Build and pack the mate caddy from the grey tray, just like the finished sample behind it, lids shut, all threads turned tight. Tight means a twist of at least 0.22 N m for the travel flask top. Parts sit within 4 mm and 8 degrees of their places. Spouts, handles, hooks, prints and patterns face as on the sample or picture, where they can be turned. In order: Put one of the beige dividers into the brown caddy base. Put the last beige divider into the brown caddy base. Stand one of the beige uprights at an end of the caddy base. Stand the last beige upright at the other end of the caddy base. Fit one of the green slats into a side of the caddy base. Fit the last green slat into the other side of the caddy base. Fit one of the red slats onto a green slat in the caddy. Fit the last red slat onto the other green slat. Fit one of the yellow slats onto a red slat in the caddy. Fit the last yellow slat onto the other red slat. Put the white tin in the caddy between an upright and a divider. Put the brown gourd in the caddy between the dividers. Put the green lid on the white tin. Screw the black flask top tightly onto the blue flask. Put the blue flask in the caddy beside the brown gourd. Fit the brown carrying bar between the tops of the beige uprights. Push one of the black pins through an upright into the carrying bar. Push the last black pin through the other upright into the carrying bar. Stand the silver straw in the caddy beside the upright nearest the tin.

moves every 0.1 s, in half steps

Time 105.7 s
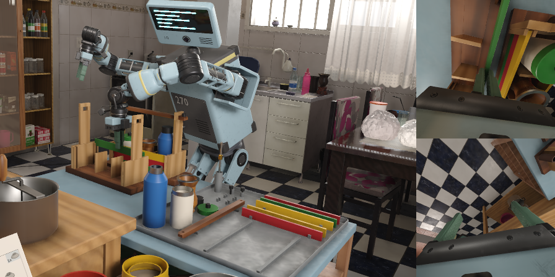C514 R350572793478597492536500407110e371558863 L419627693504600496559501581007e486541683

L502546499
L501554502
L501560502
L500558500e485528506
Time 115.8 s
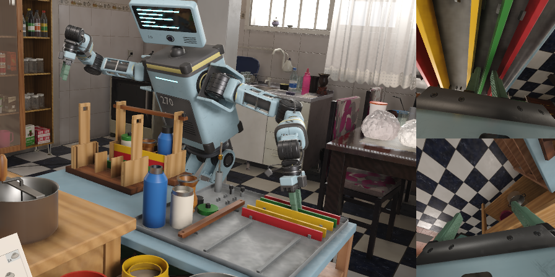C514 R332572786478597492537500407110e353558855 L589652617520597485557501582024e588579699

L500500500
hold
L500500500499498498476
hold
L500500500500500500500
hold
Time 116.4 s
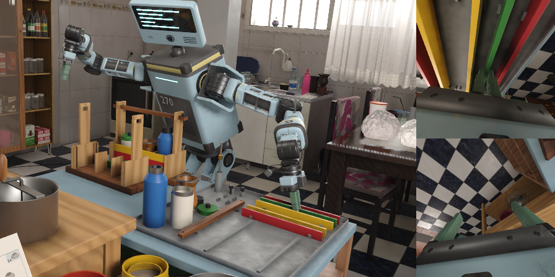C514 R332572786478597492537500407110e353558855 L589652617521597485556501583007e588579699

hold
hold
L500486500
L498468501500500500500e504504509
L496452501
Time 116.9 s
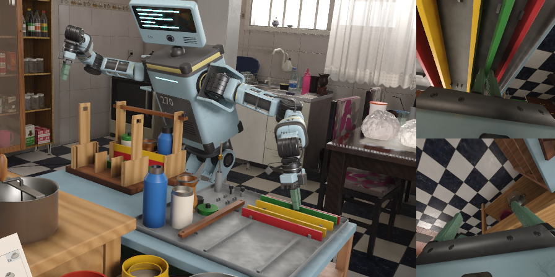C514 R332572786478597492537500407110e353558855 L589649617521597485557501582007e589579700

L488440496
L466436487
L439438477
L421444475498500501500
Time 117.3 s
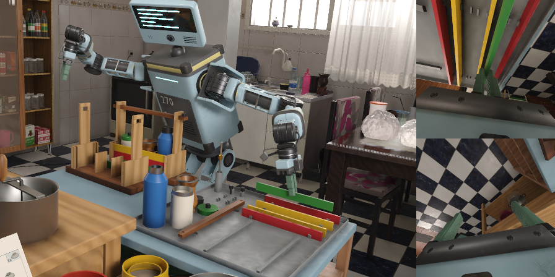C514 R332572786478597492537500407110e353558855 L582635615521597485557501582007e588576698

L411450477e478486462
L404456482498500501500e475488461
L401458484498500501500e474486462
L400462490498500501500
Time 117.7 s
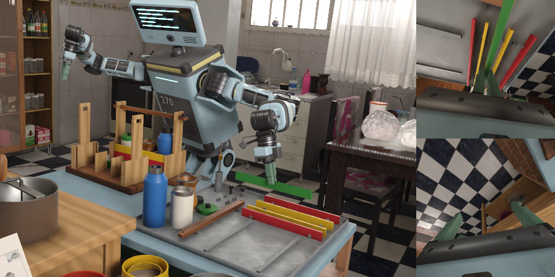C514 R332572786478597492537500407110e353558855 L561625610520597483557502582007e583573689

L399464492498500501500
L399466495498500501500
L397466499497500502500
L397468504
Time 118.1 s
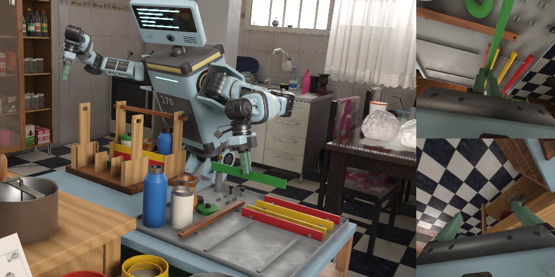C514 R332572786478597492537501407110e353558856 L539617609520596482556504583007e576567680

L397470506500502503500
L398470508500502503500
L398470511
L398472515498500501500
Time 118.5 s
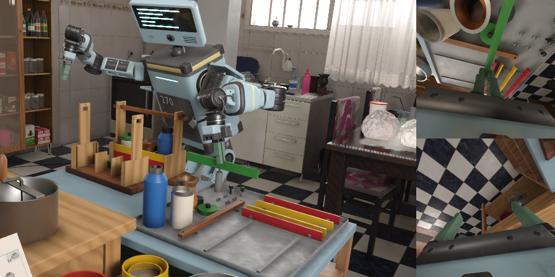C514 R332572786478597492537501407110e353558856 L517610611519596481557505582007e565561672

L399474517497500502500
L399474520
Re499500498 L398474522e435466470
L398476525498500501500e433464474
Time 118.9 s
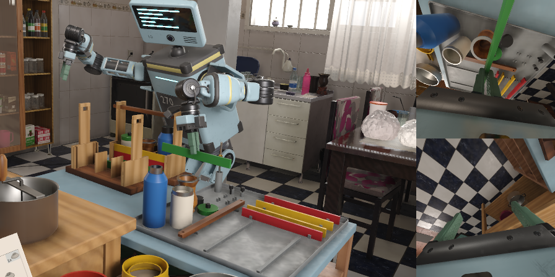C514 R332572786478597492537501407110e353558855 L495605616518596479557507582007e552554665

L399476527497500502500e430470476
L400478531e427472480
L401482533500502503500e425472484
L402482537
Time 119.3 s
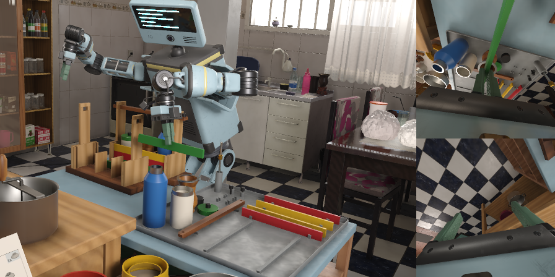C514 R332572786478597492537500407110e353558856 L475600621517596478557509582007e536548660

L403484539498500501500
L404486541497500502500
L405488545e420480500
L407490548e417482504
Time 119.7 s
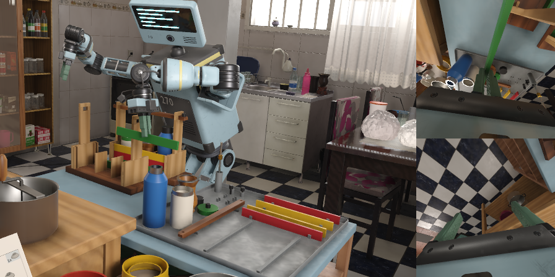C514 R332572786478597492537501407110e353558856 L451596631516596476557510581007e518544659

L408492553498500501500e418484509
L409496554497500502500e420490512
L411502558e421492516
L416510561498502501500e422500518
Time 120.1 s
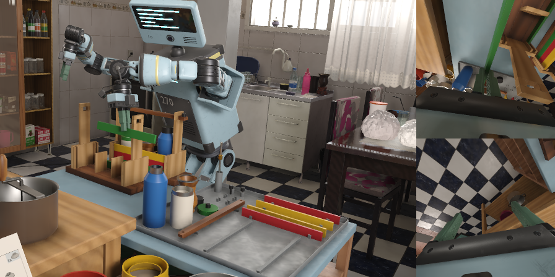C514 R332573786478597492537501407110e353558856 L432596644516596475557512581007e500541662

L417508563e421498524
L421518568e424504527
L425528570500500503500e427508529
L435538570498500504500
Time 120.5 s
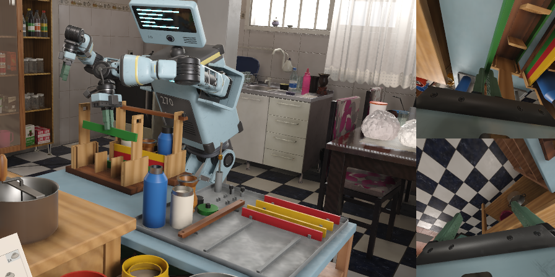C514 R332573786478597492537501407110e353558856 L414600658515595474557513581007e483542668

L443548569
L457564560498500501500
L468570549
L483564531498502501500
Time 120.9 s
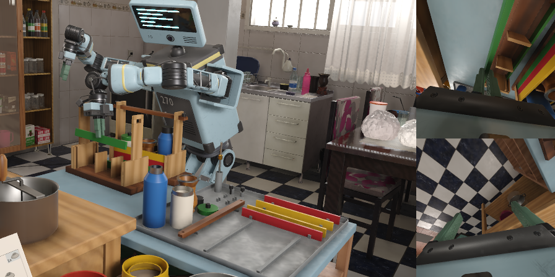C514 R332572786478597492537500407110e353558856 L404612671514595472557515581007e471549673

L493550515e486522505
L501528504e494508502
hold
L500500500
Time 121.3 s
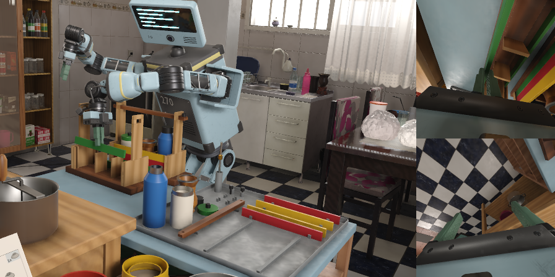C514 R332572786478597492537501407110e353558856 L403620673513595472558516580007e470551673

hold
hold
Le495482506
Le494464512
Le492458516
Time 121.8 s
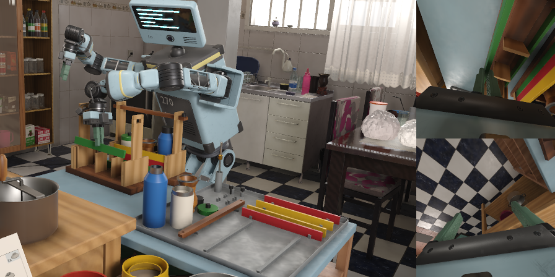C514 R332572786478597492537500407110e353558856 L403620673513595472558516580007e469548674

Le493458517
Le491462519
Le490472514
hold
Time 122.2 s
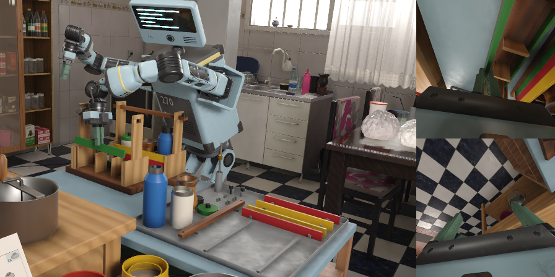C514 R332572786478597492537500407110e353558856 L403619673513595472558516580007e467540678

hold
hold
L502508499
L503516498498500501500
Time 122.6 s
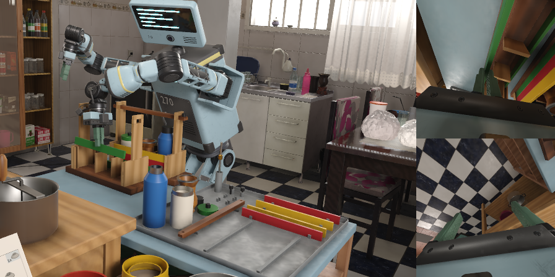C514 R332572786478597492537500407110e353558856 L403621673513595472558516580007e467540678

L503520498
L502516499
L501510502
L503506505503500498500
